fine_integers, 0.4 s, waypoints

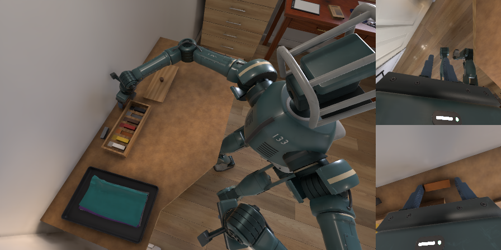R 586 -467 20, 27 -25 -93, -68 -74 1, 78. L 360 222 181, 0 0 -100, -18 -98 0, 24. Base. Camera 491 174 808, -20 -44 -88, -94 33 5
58594,-46678,1968,27529,-10707,5197,7752,36007,22238,18145,-31286,2770,42,2437,0,0,0

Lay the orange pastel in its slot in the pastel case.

58645,-46704,1988,27531,-10673,5236,7207,36010,22242,18142,-31286,2770,42,2437,18,16,0
